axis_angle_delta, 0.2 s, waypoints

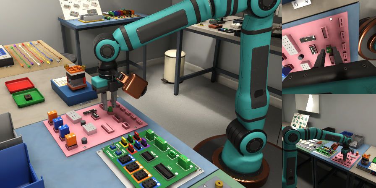R 657 -92 35, 0 0 -100, -97 -26 0, 26. Camera 838 751 512, -30 -84 -45, -94 34 0

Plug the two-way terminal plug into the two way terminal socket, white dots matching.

position: 0.0 0.0 -0.6
